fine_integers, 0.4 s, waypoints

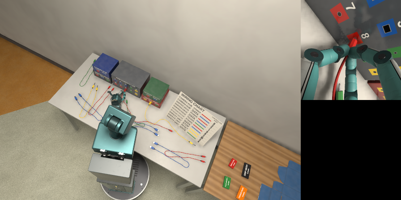R 617 122 856, 89 -31 -35, -12 -88 47, 0, tips 0 -11 152, 3 2 149, -9 5 152. Base. Camera -265 -141 2449, 47 0 -88, 15 -99 8
61677,12238,85621,22375,2092,14250,0,0,-1058,15185,287,166,14930,-879,508,15165,0,0,0

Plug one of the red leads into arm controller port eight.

62974,11776,85668,22373,2102,14270,0,0,-655,14982,385,264,14929,-373,204,14953,3,0,-1
